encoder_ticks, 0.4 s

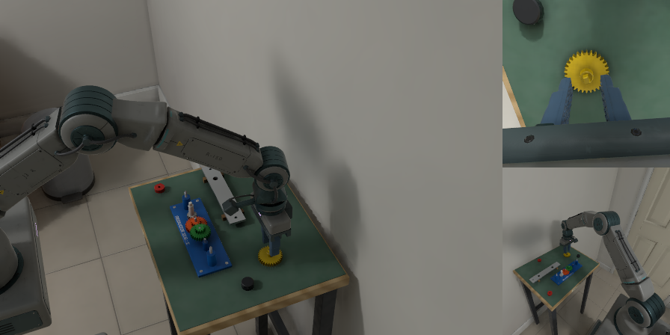R joints 18 48 4 74 -4 57 -14, 662 -171 47, 1 -1 -100, -1 100 -1, 31. Torso joints 499. Base. Camera 333 -948 1014, 26 70 -66, 93 -37 -2
2253,2596,2091,2891,2007,2701,1889,31,499,0,0,2048

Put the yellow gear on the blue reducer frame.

2252,2612,2090,2903,2006,2673,1890,30,499,0,0,2048
